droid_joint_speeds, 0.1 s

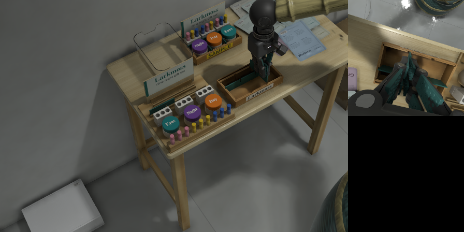R joints 111 29 65 100 -71 -76 -126, 728 -49 81, -7 -1 -100, -17 99 0, 2. Torso joints 442. Camera -190 521 1324, 56 -16 -81, -35 -93 -6

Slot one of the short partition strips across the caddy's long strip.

[-0.09, 0.01, 0.09, -0.01, -0.08, -0.05, 0.03, 1.00, 0.001]
